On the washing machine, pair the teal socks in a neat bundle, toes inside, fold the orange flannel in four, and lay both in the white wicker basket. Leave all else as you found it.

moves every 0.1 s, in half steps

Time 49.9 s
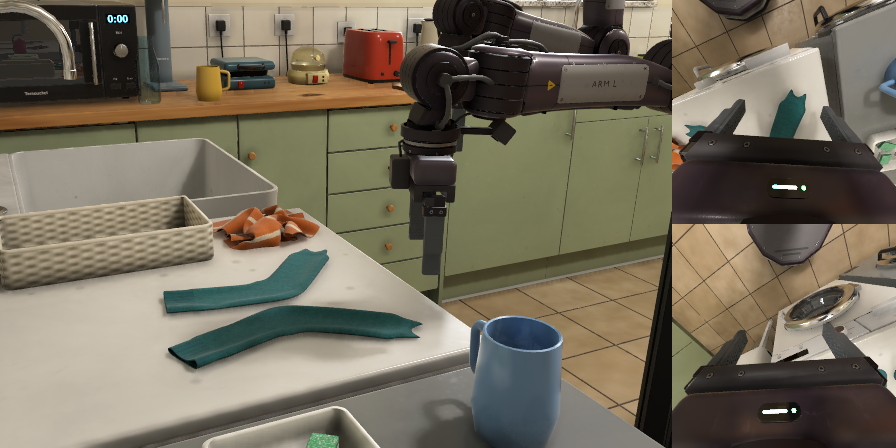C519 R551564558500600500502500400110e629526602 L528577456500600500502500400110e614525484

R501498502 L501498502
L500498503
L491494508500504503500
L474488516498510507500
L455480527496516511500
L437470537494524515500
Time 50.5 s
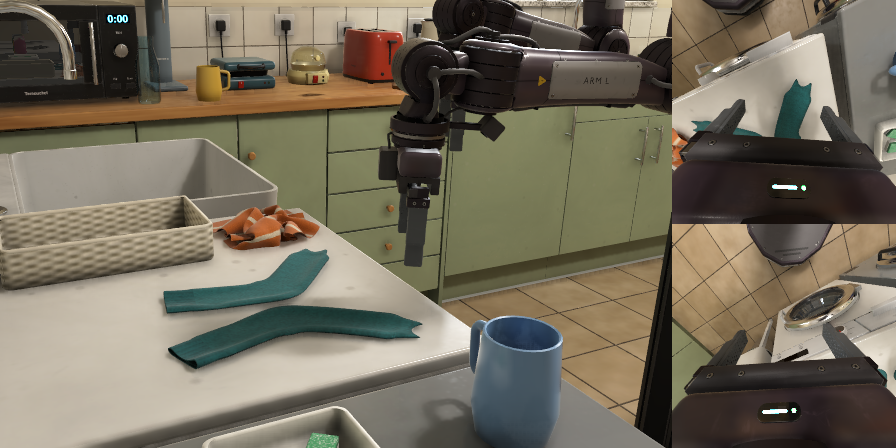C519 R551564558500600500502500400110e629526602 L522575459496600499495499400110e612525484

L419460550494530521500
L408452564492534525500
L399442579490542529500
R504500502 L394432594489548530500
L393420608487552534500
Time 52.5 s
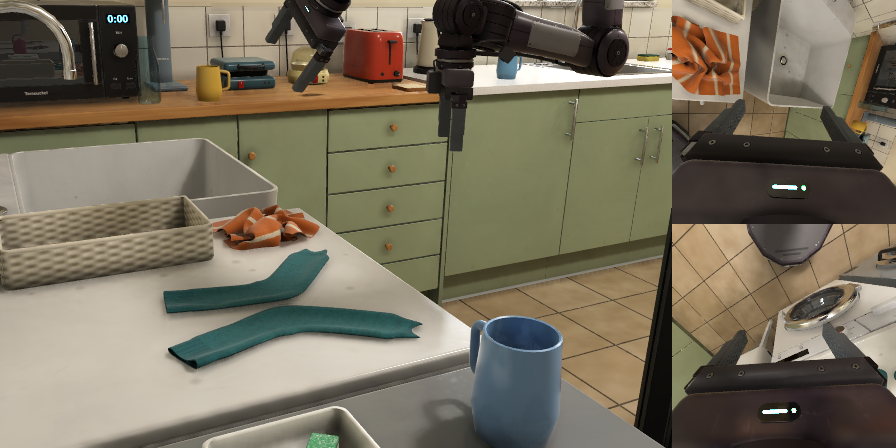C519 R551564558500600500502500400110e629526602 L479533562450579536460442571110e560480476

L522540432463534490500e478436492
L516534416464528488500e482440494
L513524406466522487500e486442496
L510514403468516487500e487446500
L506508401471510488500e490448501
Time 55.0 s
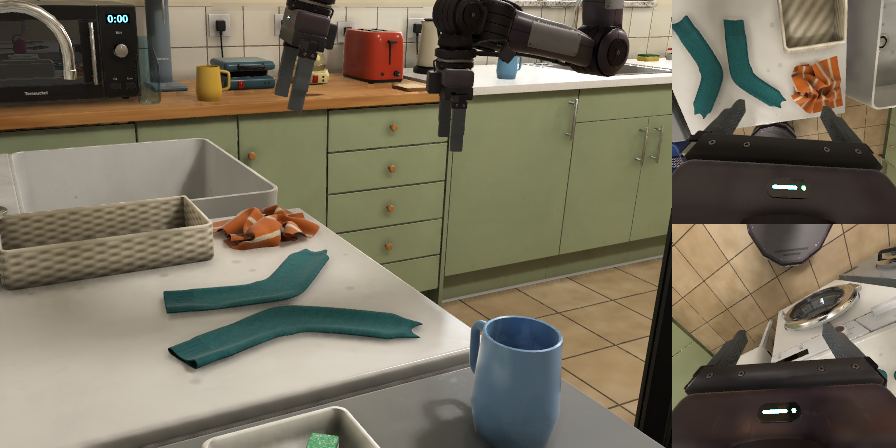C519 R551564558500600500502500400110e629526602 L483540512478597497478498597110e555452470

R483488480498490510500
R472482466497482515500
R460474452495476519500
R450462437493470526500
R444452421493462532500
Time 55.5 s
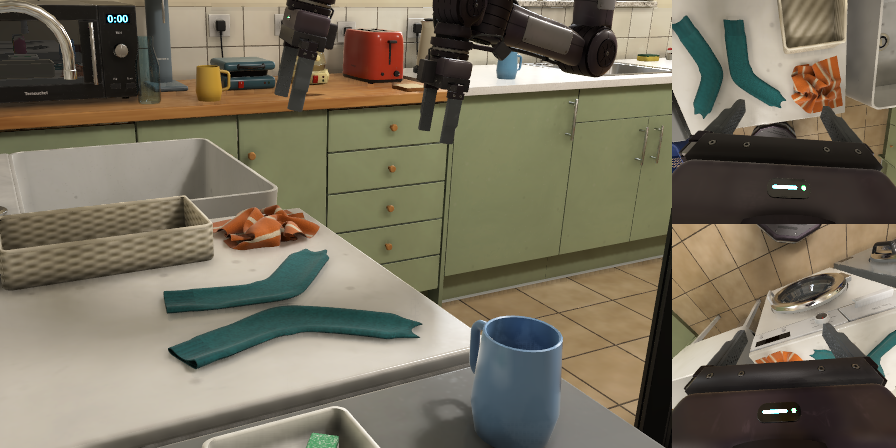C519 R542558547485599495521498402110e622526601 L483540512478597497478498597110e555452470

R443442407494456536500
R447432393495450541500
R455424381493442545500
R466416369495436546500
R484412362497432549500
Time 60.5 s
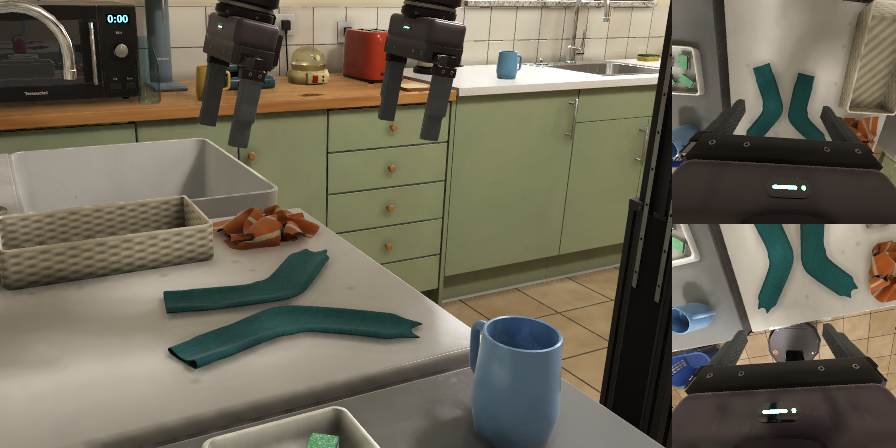C519 R521540462485599496465498593110e519450534 L467540448479597492456498590110e547452424

B525522528
B519516521
B512509513
hold
hold
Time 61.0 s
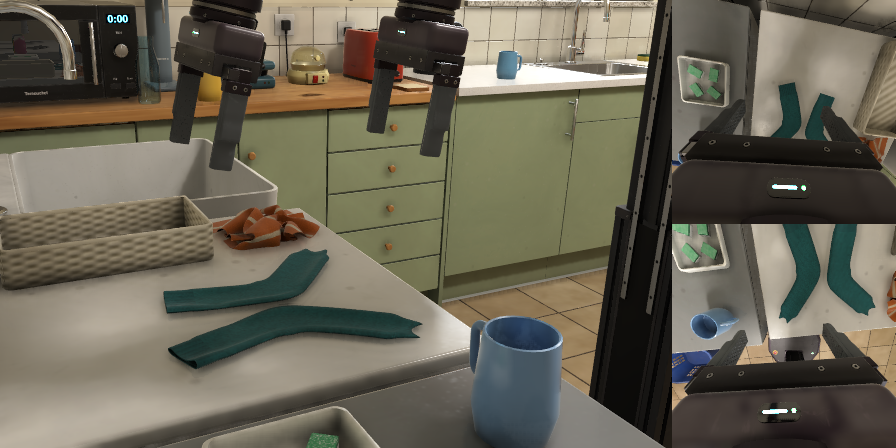C519 R518540445485599495458498591110e510450518 L465540428480597491450498587110e546452410

hold
hold
hold
hold
hold
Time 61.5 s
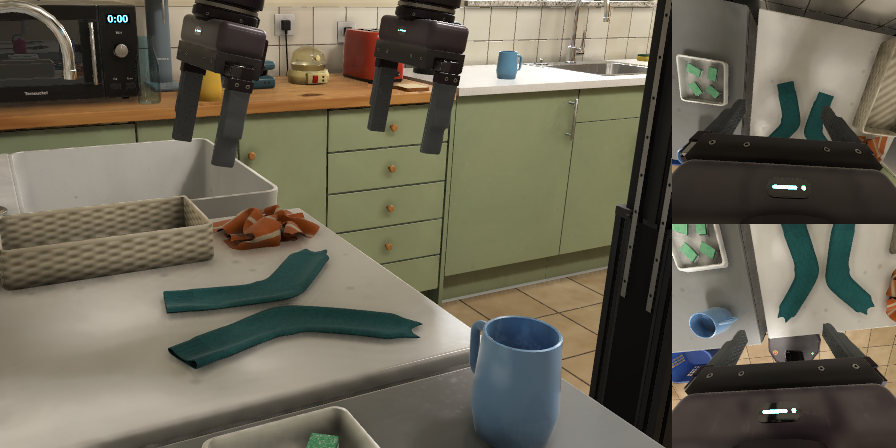C519 R518540446485599495458498591110e511450518 L465540429480597491450498587110e546452410

hold
hold
hold
R503500503 L503500503
R501508502e502510499 L503508500e494514508
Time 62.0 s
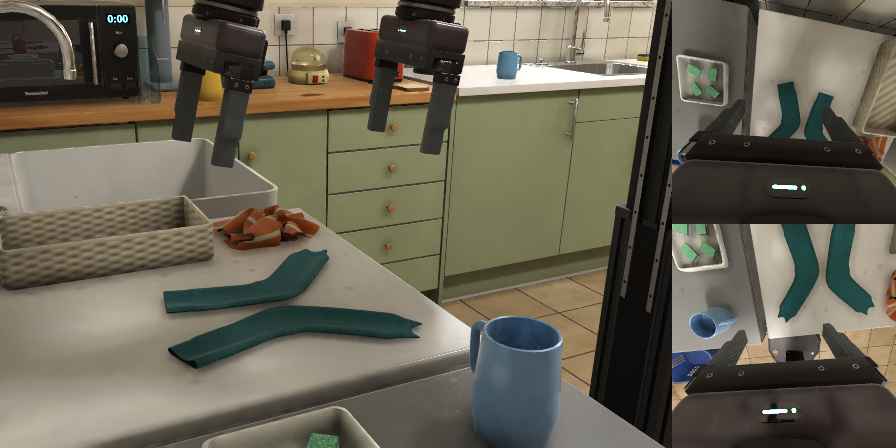C519 R519540446485599495458499591110e511450517 L465540429480597490450498587110e546452410

R501520502e500522500 L503520500e498524507
R501532502e500536500 L503532500e495536507
R501542502e500544500 L503540503e495544507
R501550504e502550499 L502550506e495552509
R501554504e500552500 L501554504e495554509
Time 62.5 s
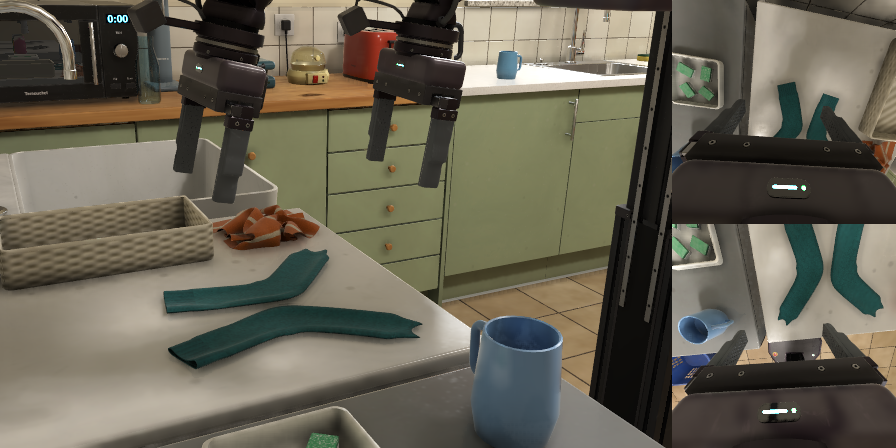C519 R518550446485599495458498591110e511460517 L465550429480597491450498587110e546462410

R503550503e502552499 L503550503e496552508
R503542503e500548500 L503542503e495548507
R503542503e500546500 L504540502e495548507
R503536503e500538500 L504534502e495542507
R503532503e500534500 L503530503e495536507
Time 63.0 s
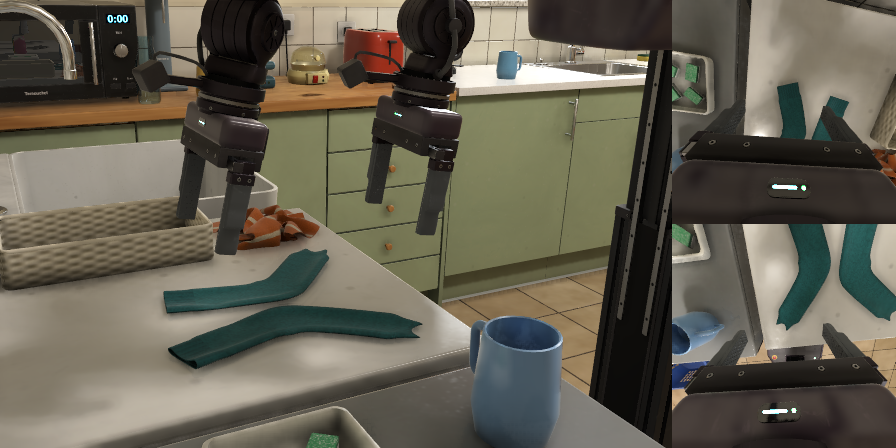C519 R519563446485599495458498591110e511473517 L465563429480597490450498587110e546474410

R503536503e500540500 L503536503e495540507
R501542504e500546500 L503544503e495546507
R500542503e500546500 L501542502e495548507
R500542503e500546500 L501542502e495548507
R501538502e500544500 L503538503e495546507
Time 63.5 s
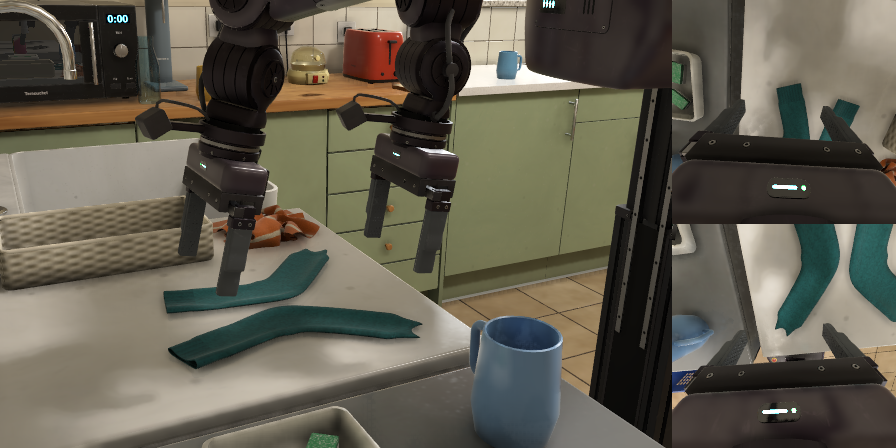C519 R518574446485599495458498591110e511484517 L465574429480597491450498587110e546486410

R503528503e500538500 L503528503e497540505
R503516503e499526498 L503514503e497528505
Re500510500 Le494510508
hold
hold
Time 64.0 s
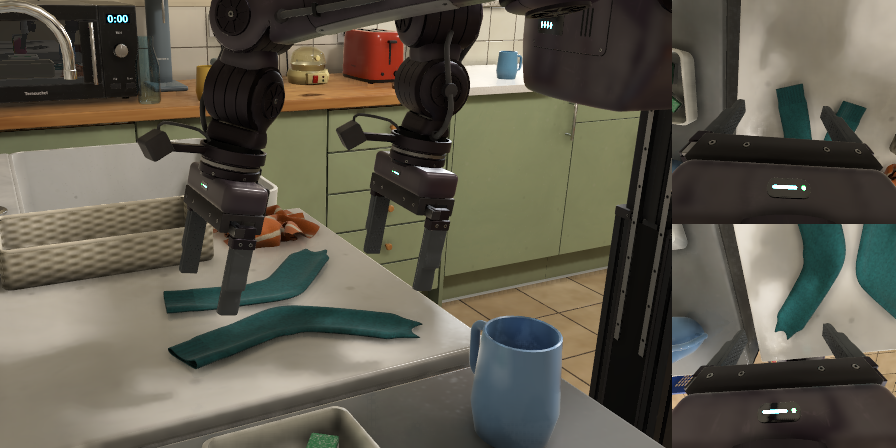C519 R519578446485599495458498591110e511489518 L465578429480597490450498587110e546491410

hold
hold
R501506502500500500495 L501506502500500500495
R501516502e503496495 L503514500
R500526500e507490489 L503524500
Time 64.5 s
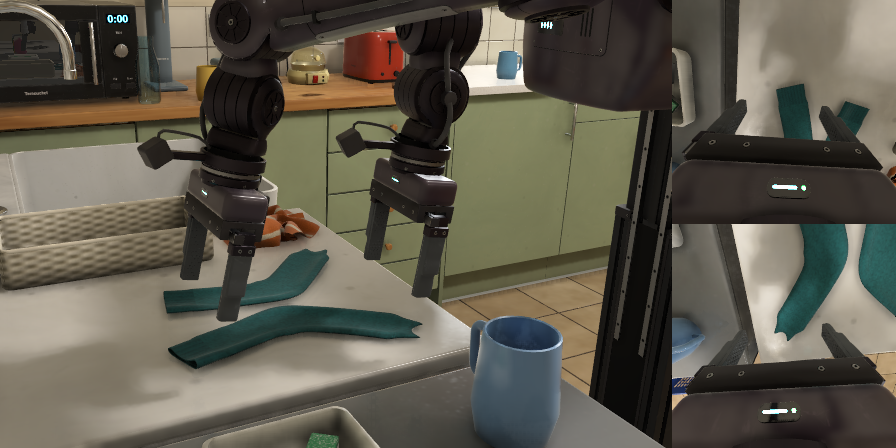C519 R518581446485599495458498591105e511489517 L465581429480597491450498587105e546492410

R500530497500500500495 L500530500500500500495
R502534499500500500495 L500534500
R500536500498500501495 L502536499498500501495
R500536500498500501495 L500536500
R502538499500500500495e506532495 L501538502500500500495
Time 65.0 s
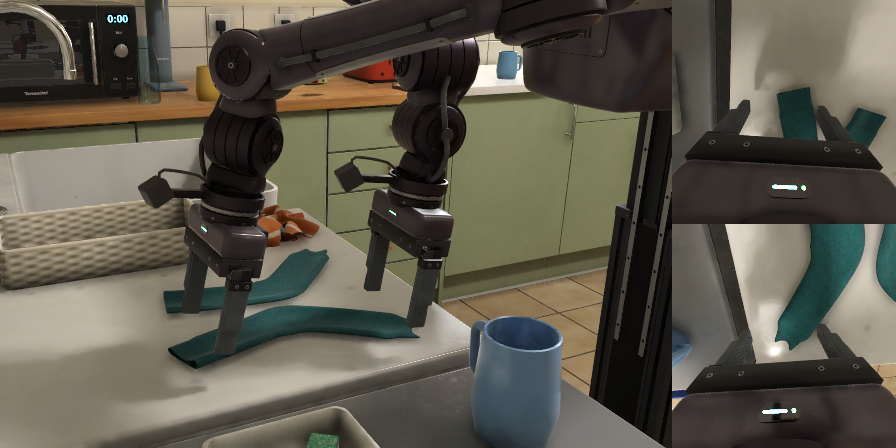C519 R518591445485599495458498591092e513492514 L465591428480597490450498587091e545497412

R502540499500500500495e506536498 L501538502
R501540502500500500495e506530498 L503540500500502500495
R501534504500500500495 L503534503
R501522502498500501495 L504522502498500501495
R501510502498500501495 L504508502
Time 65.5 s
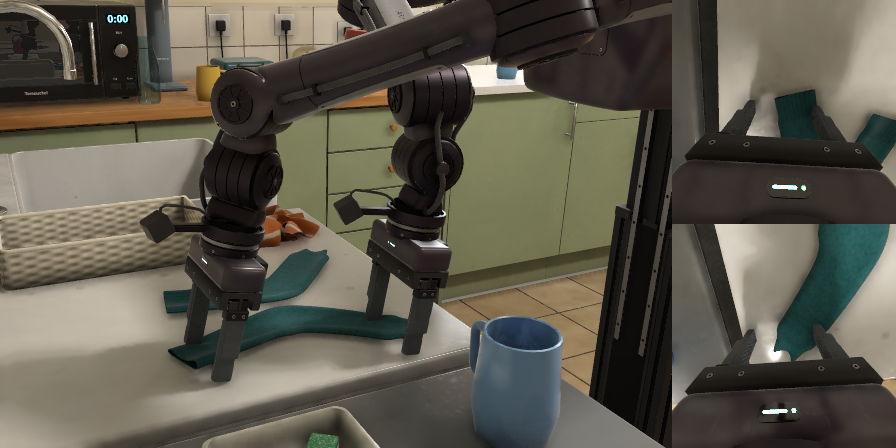C519 R518599445485599495458498591080e514499513 L465599428479597490451498587081e545502415

R503506503500500500495 L504506502500500500495
R501506502500500500495 L503506500
R503506503499500498495 L503506500499500498495
R501506504499500498495
R501506504500500500495 L503506500499500498495
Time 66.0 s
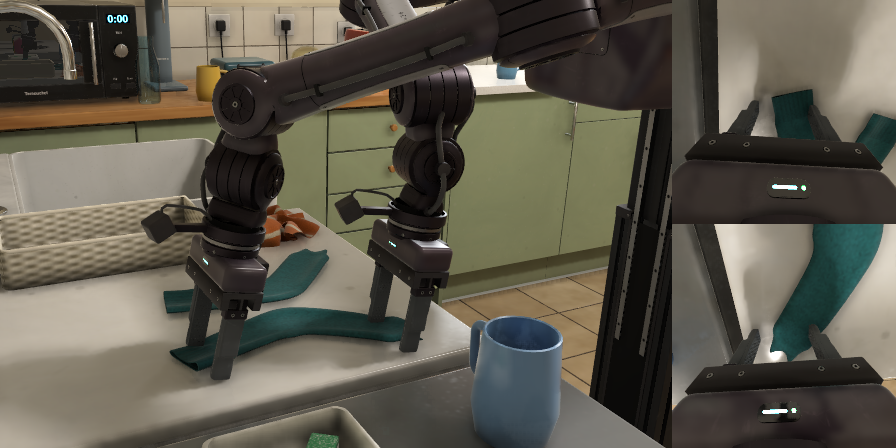C519 R518599445484599495458498591068e515499513 L465599428479597491451498587066e545502415

R501506502500500500495
L504506499499500498495
R500506503499500498495
L504506499499500498495
R500506503499500498495
